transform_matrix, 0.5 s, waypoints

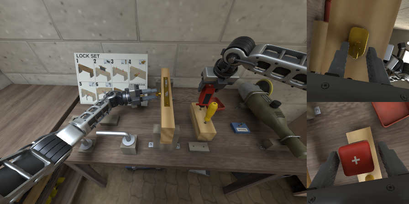R 543 -228 1024, 37 -2 -93, -3 -100 0, 64. L 571 13 966, 25 -97 0, 0 0 100, 30. Base. Head 2 44. Camera 122 3 1342, 72 3 -69, 3 -100 0
right matrix: 0.927 -0.033 0.374 0.543 -0.029 -0.999 -0.015 -0.228 0.374 0.003 -0.927 1.024; gripper: 0.064
left matrix: 0.969 0.001 0.245 0.571 0.245 -0.002 -0.969 0.013 0.000 1.000 -0.002 0.966; gripper: 0.030
base: 0.000 0.000 0.000
head: 0.035 0.768

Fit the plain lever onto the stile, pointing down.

right matrix: 0.940 -0.103 0.324 0.529 -0.106 -0.994 -0.010 -0.204 0.324 -0.025 -0.946 1.087; gripper: 0.060
left matrix: 0.980 -0.112 0.162 0.544 0.149 -0.121 -0.981 0.073 0.130 0.986 -0.102 0.971; gripper: 0.033
